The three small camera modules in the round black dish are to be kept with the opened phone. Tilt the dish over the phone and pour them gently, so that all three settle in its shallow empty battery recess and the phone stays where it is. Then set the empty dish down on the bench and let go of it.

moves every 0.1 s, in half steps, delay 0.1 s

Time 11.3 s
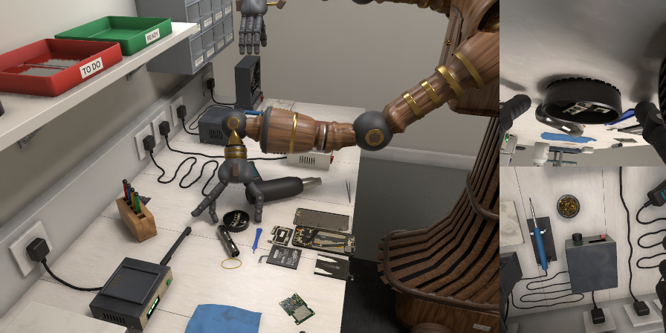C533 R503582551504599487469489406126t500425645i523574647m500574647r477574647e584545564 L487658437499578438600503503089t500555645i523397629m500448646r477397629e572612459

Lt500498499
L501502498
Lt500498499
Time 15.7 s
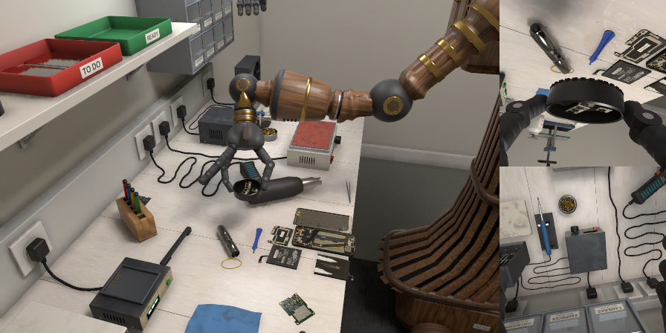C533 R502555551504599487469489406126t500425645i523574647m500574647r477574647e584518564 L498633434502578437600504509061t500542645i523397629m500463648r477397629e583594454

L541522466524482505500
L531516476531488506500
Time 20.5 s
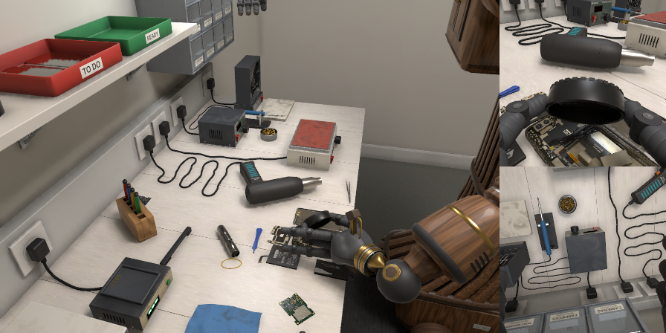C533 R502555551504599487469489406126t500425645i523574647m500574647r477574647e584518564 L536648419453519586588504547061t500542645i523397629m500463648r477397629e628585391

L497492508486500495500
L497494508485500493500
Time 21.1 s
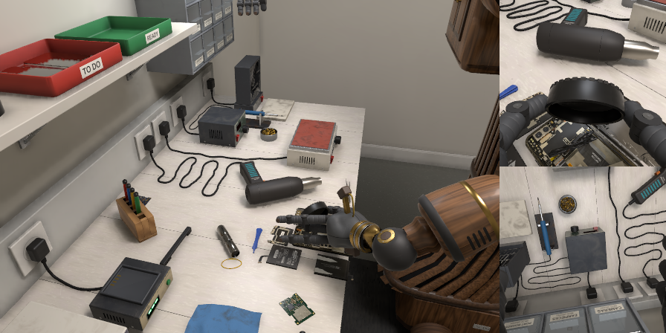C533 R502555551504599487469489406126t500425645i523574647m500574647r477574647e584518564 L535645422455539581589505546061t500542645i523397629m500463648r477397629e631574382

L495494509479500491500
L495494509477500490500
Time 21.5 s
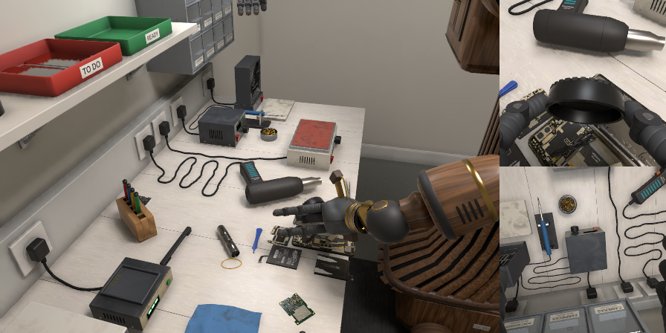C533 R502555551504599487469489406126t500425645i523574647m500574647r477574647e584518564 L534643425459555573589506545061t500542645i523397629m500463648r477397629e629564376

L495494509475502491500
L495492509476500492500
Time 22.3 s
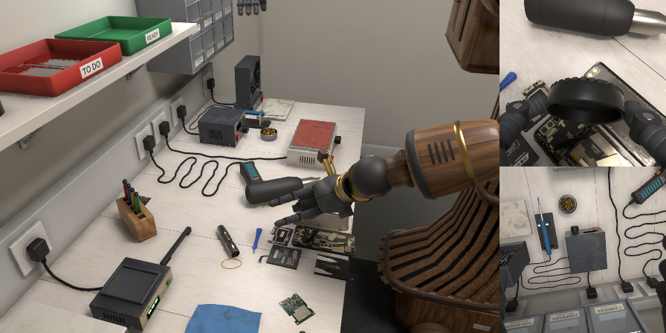C533 R502555551504599487469489406126t500425645i523574647m500574647r477574647e584518564 L533641427465573559590508543061t500542645i523397629m500463648r477397629e624556374

L491506483490506507500
L478510466480512513500
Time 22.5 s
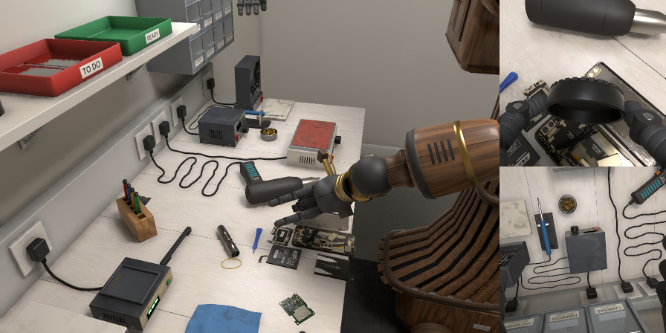C533 R502555551504599487469489406126t500425645i523574647m500574647r477574647e584518564 L532641426465574557590511541061t500542645i523397629m500463648r477397629e624556374

L467512452469516517500
L459514441463518519500
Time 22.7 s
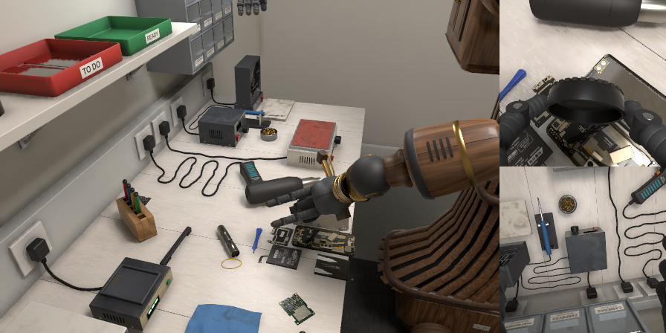C533 R502555551504599487469489406126t500425645i523574647m500574647r477574647e584518564 L529642422464577553591518536061t500542645i523397629m500463648r477397629e624558374

L456514436457518517500
L456512436453516515500
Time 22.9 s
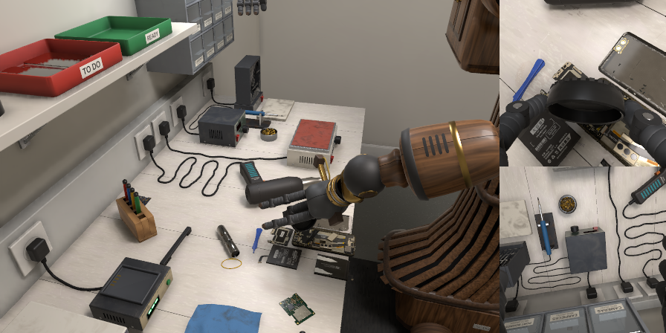C533 R502555551504599487469489406126t500425645i523574647m500574647r477574647e584518564 L525644415462582544592529526061t500542645i523397629m500463648r477397629e623560376

L456508436451516511500
L456508436450514507500
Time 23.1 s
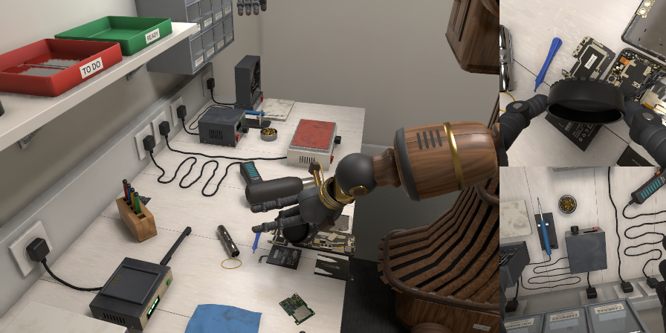C533 R502555551504599487469489406126t500425645i523574647m500574647r477574647e584518564 L519645407460587528592538511061t500542645i523397629m500463648r477397629e621564378

L456506439449512504500
L460502444450510499500
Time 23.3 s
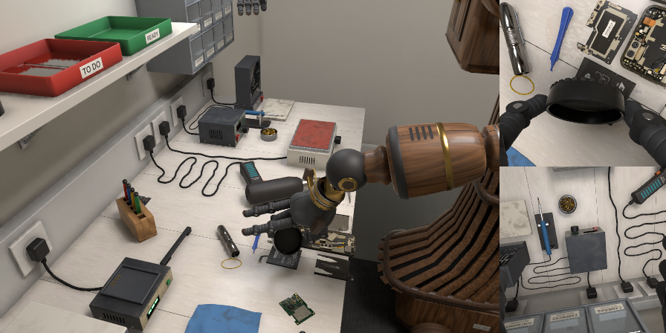C533 R502555551504599487469489406126t500425645i523574647m500574647r477574647e584518564 L515645401460590516591540502061t500542645i523397629m500463648r477397629e619569381

L461500452448508495500
L460500460448508493500
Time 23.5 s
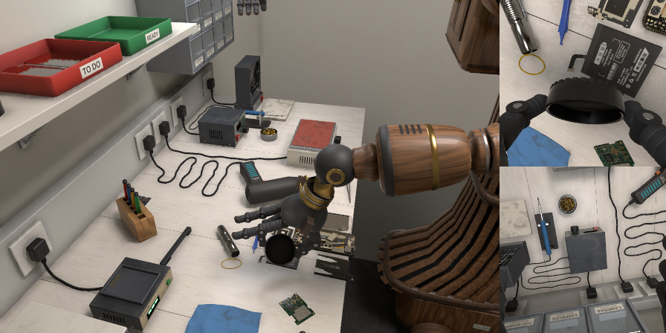C533 R502555551504599487469489406126t500425645i523574647m500574647r477574647e584518564 L510645395461592501592539491061t500542645i523397629m500463648r477397629e615575386

L462500468447506490500
L463500476449506488500
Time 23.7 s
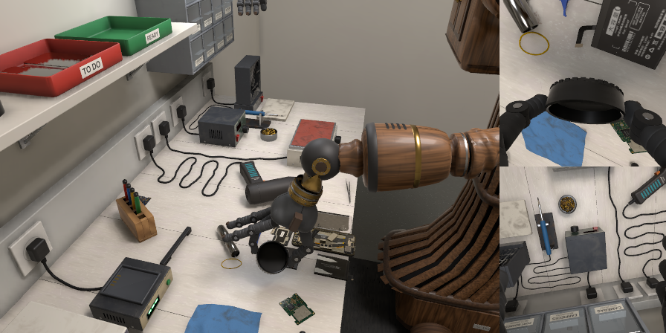C533 R502554551504599487469489406126t500425645i523574647m500574647r477574647e584518564 L505645390465591479593531479061t500542645i523397629m500463648r477397629e611582394

L463502489450506487500
L464508500453504486500
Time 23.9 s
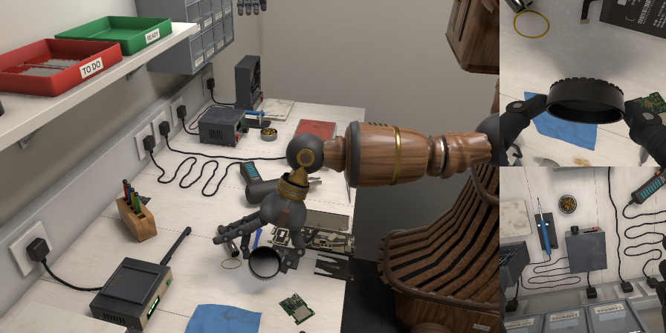C533 R502555551504599487469489406126t500425645i523574647m500574647r477574647e584518564 L502645388468589467593524473061t500542645i523397629m500463648r477397629e605588403

L467518507458502486500
L471530511464502488500
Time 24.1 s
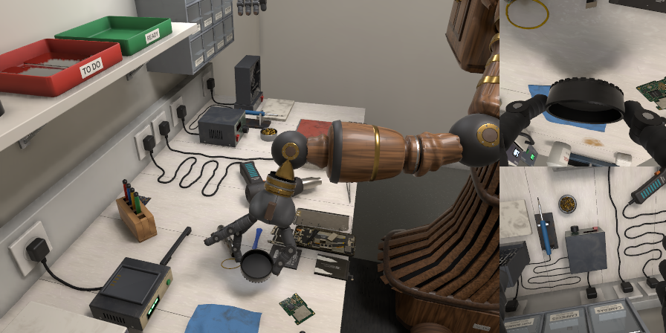C533 R502555551504599487469489406126t500425645i523574647m500574647r477574647e584518564 L498646388472584453594514469061t500542645i523397629m500463648r477397629e598592414

L481544511476504492500
L494552508490502497500
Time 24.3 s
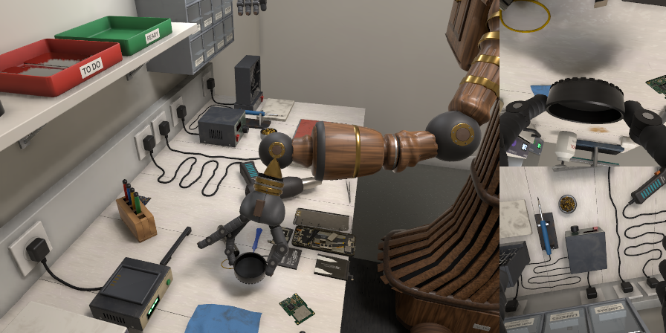C533 R502555551504599487469489406126t500425645i523574647m500574647r477574647e584518564 L495649389476579444594505467061t500542645i523397629m500463648r477397629e594594422

L500546500
L501534498
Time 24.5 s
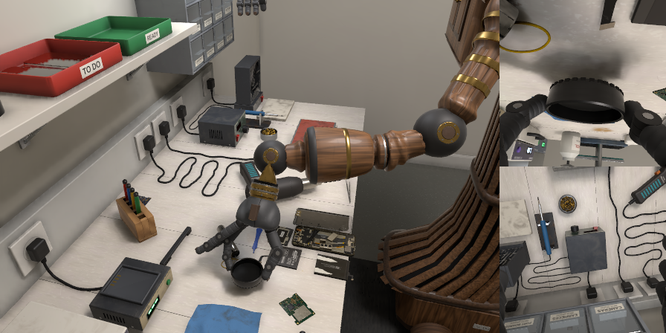C533 R502555551504599487469489406126t500425645i523574647m500574647r477574647e584518564 L495655390476578442594504467061t500542645i523397629m500463648r477397629e593595425

L501518498
hold
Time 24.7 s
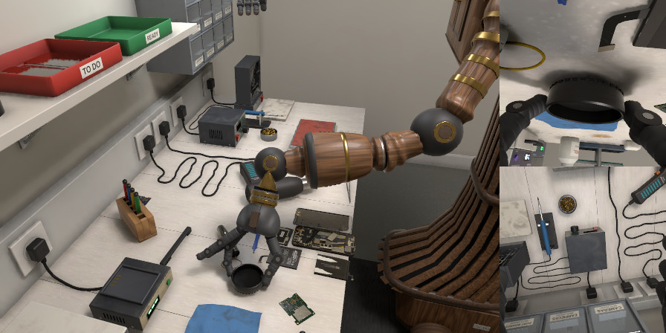C533 R502555551504599487469489406126t500425645i523574647m500574647r477574647e584518564 L495657390476578442594504467061t500542645i523397629m500463648r477397629e593595425

L501504498
hold
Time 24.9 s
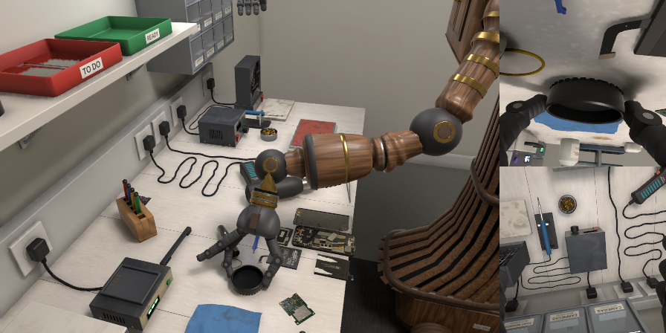C533 R502555551504599487469489406126t500425645i523574647m500574647r477574647e584518564 L495657390476578442594504466061t500542645i523397629m500463648r477397629e593595425

Lt500508500m500492500
Lt500519498m500482499
Lt500524496m500482499
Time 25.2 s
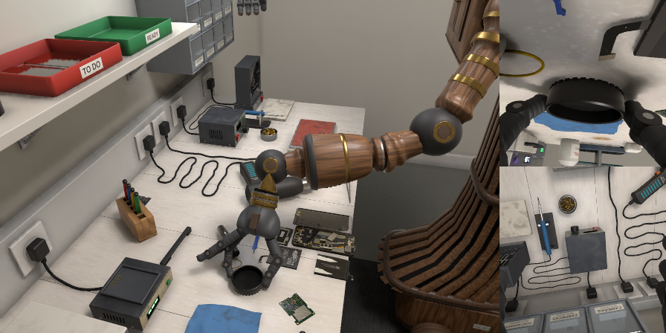C533 R502555551504599487469489406126t500425645i523574647m500574647r477574647e584518564 L495657390476578442594504466066t500545645i523397629m500461649r477397629e593595425

Lt500517498m500482498
Lt500503500m500493498
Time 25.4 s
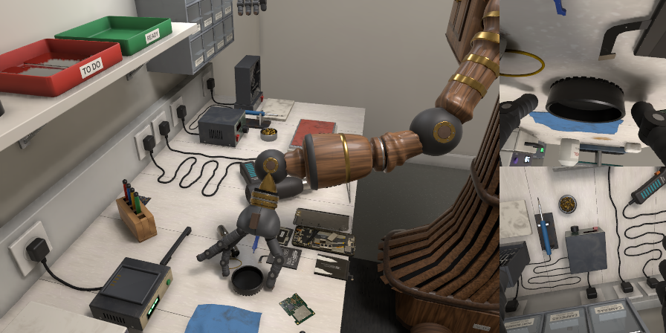C533 R502555551504599487469489406126t500425645i523574647m500574647r477574647e584518564 L495657390476578442594504466098t500561643i523397629m500445648r477397629e593595425

Lt500495502m500500499
hold
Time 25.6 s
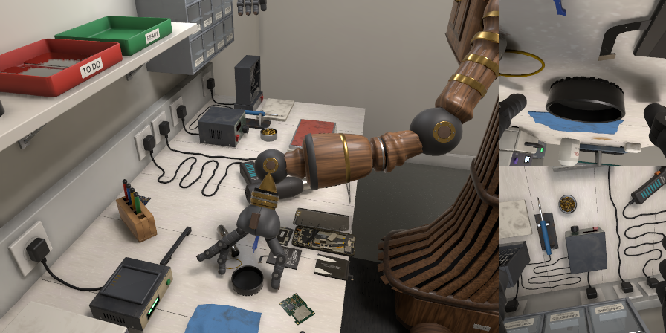C533 R502555551504599487469489406126t500425645i523574647m500574647r477574647e584518564 L495657390476578442594504466095t500558644i523397629m500444647r477397629e593595425

Lt500496501
hold
Lm500501500
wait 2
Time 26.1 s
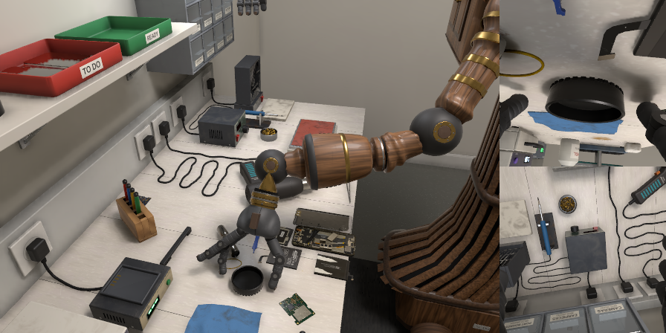C533 R502555551504599487469489406126t500425645i523574647m500574647r477574647e584518564 L495657390476578442594504466093t500556645i523397629m500445647r477397629e593595425

hold
L503474502
L505446509
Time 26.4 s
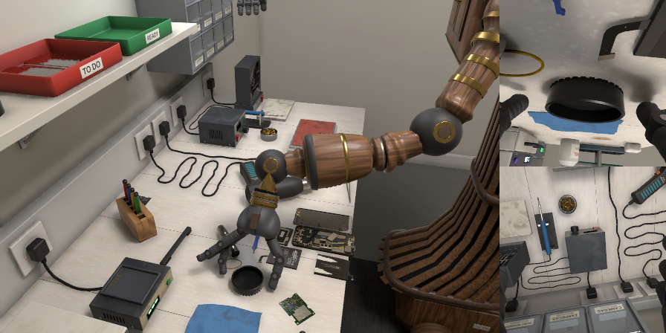C533 R502555551504599487469489406126t500425645i523574647m500574647r477574647e584518564 L495655390476578442594504466093t500556645i523397629m500446647r477397629e594595424

L510432520
L515432529
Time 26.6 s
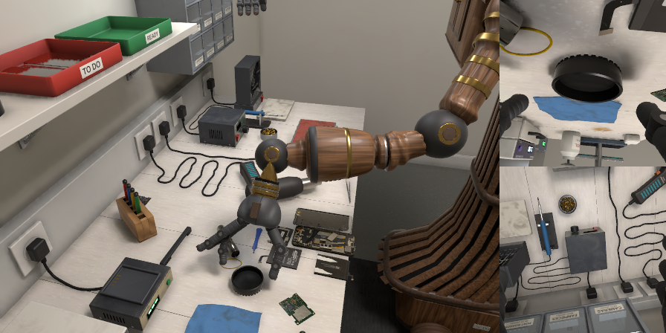C533 R502555551504599487469489406126t500425645i523574647m500574647r477574647e584518564 L496645393476578442594504466093t500556645i523397629m500446647r477397629e596595422

L518442539500500500500
L518460539
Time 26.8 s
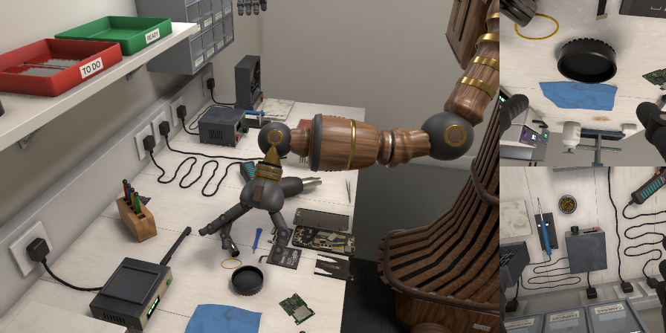C533 R503554551504599487469489406126t500425645i523574647m500574647r477574647e584518564 L498639398475578442594504466093t500556645i523397629m500446647r477397629e598596421

L510480523
L504496505
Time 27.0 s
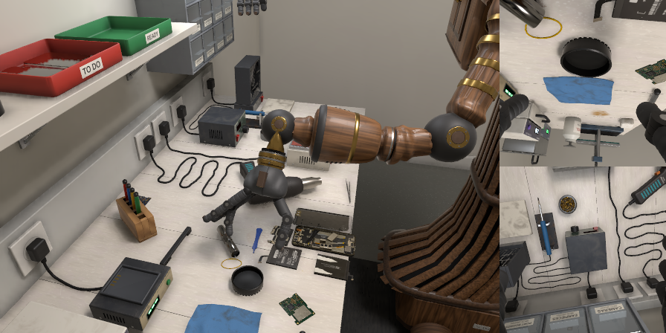C533 R502555551504599487469489406126t500425645i523574647m500574647r477574647e584518564 L499637400475577442594504466093t500556645i523397629m500446647r477397629e598597421

hold
hold
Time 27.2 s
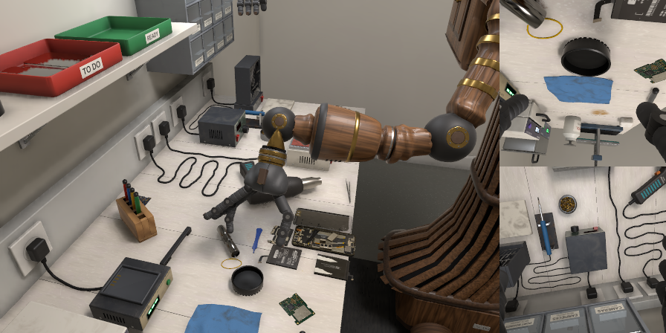C533 R502555551504599487469489406126t500425645i523574647m500574647r477574647e584518564 L499638400476578442594504466093t500556645i523397629m500446647r477397629e598597422

hold
hold
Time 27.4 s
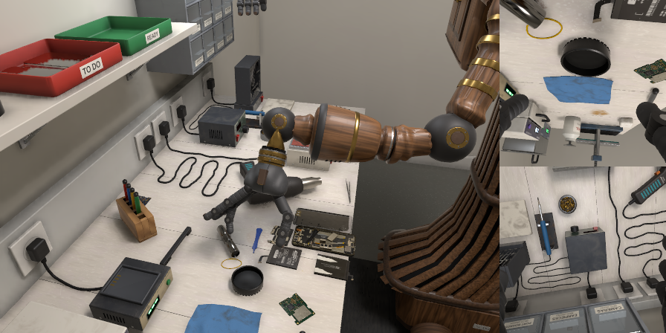C533 R502555551504599487469489406126t500425645i523574647m500574647r477574647e584518564 L499638400476578442594504466093t500556645i523397629m500446647r477397629e598597422

hold
hold
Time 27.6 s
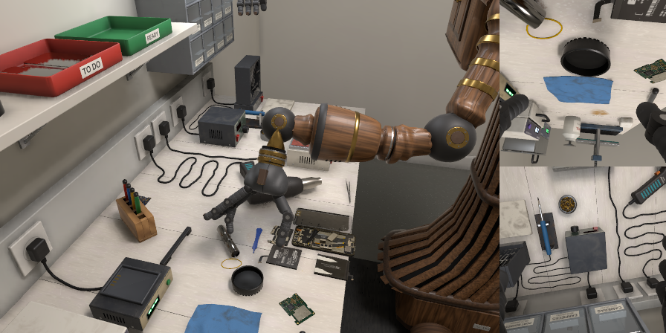C533 R502555551504599487469489406126t500425645i523574647m500574647r477574647e584518564 L499638400476578442594504466093t500556645i523397629m500446647r477397629e598597422

hold
hold
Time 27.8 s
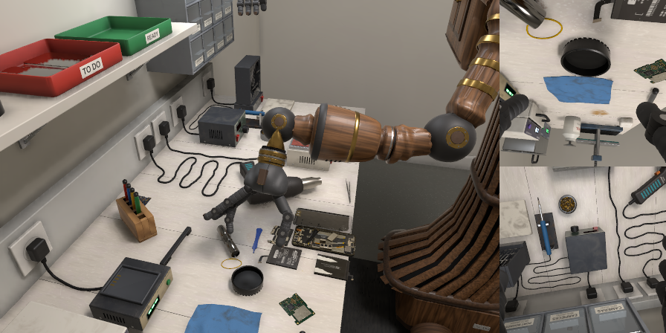C533 R502555551504599487469489406126t500425645i523574647m500574647r477574647e584518564 L499638400476578442594504466093t500556645i523397629m500446647r477397629e598597422

hold
hold
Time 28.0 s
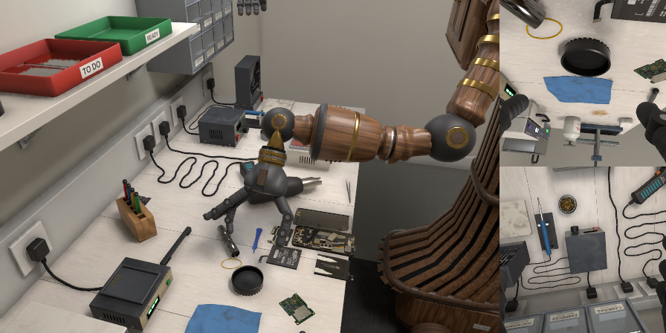C533 R502555551504599487469489406126t500425645i523574647m500574647r477574647e584518564 L499638400476578442594504466093t500556645i523397629m500446647r477397629e598597422

done
